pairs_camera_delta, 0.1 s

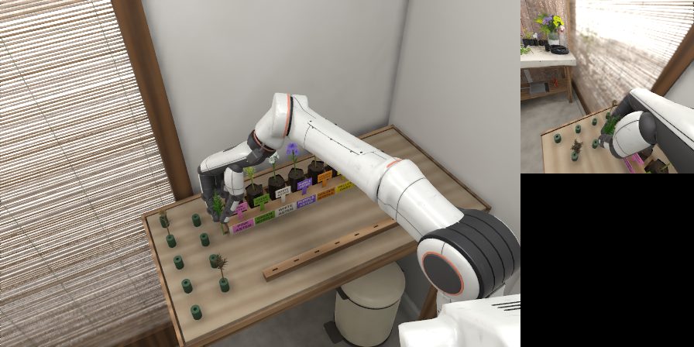R -93 96 952, -8 91 40, -90 -24 38, 0, tips 22 55 176, 23 75 178, 9 64 90, -14 61 80, -31 60 73. Base. Camera 918, -8 -72 -68

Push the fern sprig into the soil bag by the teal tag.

position x=+46 y=-21 z=+19 rotation rx=+0.9 ry=+3.6 rz=+2.0 grip=+1 thumb thumb_x=+1 thumb_y=+8 thumb_z=-2 index index_x=+1 index_y=-7 index_z=-2 middle middle_x=+0 middle_y=+0 middle_z=-1 ring ring_x=+0 ring_y=+1 ring_z=+0 little little_x=+1 little_y=+0 little_z=+0 | base forward=+0 left=+0 turn_left=+0.0
